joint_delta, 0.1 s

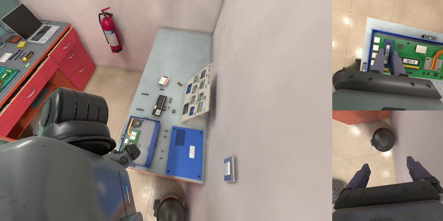R joints -34 60 -43 135 -5 -65 -167, 114 -222 160, 12 4 -99, 87 -49 9, 94. L joints -49 11 -19 105 50 -76 -55, -17 288 40, -36 22 -91, 51 86 0, 20. Torso joints 648. Base. Head 70 63. Camera 181 60 961, 15 43 -89, 94 -33 0

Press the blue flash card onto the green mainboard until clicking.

R499501501502499500502500 L504475516485506517470480 B500500500 E500500
